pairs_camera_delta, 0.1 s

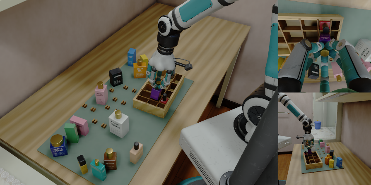R 76 -36 993, -12 76 63, -97 4 -24, 13, tips 0 -15 146, 15 -5 146, 9 12 146, -8 11 145, -13 -5 146. Base. Camera 1545, 1 -73 -69

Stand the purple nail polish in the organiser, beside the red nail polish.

position x=+6 y=+0 z=+2 rotation rx=+0.0 ry=+0.0 rz=+0.1 grip=+2 thumb thumb_x=+0 thumb_y=+24 thumb_z=-16 index index_x=-32 index_y=+10 index_z=-26 middle middle_x=-19 middle_y=-28 middle_z=-26 ring ring_x=+18 ring_y=-26 ring_z=-24 little little_x=+32 little_y=+11 little_z=-27 | base forward=+0 left=+0 turn_left=+0.0
